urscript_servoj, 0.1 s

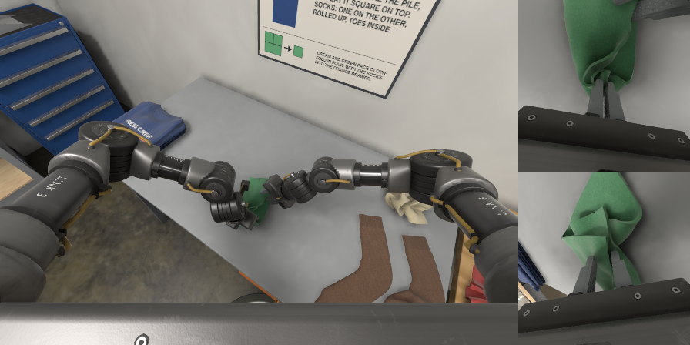R joints 61 22 -102 92 -28 -30 -5, 522 -27 861, 34 45 -83, -51 -65 -56, 24. L joints 70 12 -114 103 -54 -40 -39, 431 45 859, 26 -17 -95, -54 -84 0, 5. Torso joints 876. Base. Head 0 54. Camera 123 0 1562, 58 0 -81, 0 -100 0
servoj([1.0710, 0.3924, -1.7815, 1.6012, -0.4876, -0.5210, -0.0820]) # right
rq_move(199) # right
servoj([1.2238, 0.2041, -1.9869, 1.7985, -0.9495, -0.6993, -0.6822]) # left
rq_move(244) # left
set_torso([0.876])
set_base([0.000, 0.000, 0.0000])
set_head([0.0011, 0.9497])

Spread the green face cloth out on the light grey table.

servoj([1.0646, 0.3966, -1.7845, 1.6007, -0.4784, -0.5207, -0.0908]) # right
rq_move(215) # right
servoj([1.2235, 0.2038, -1.9869, 1.7974, -0.9496, -0.6987, -0.6823]) # left
rq_move(255) # left
set_base([0.000, 0.000, 0.0004])
set_head([0.0021, 0.9490])
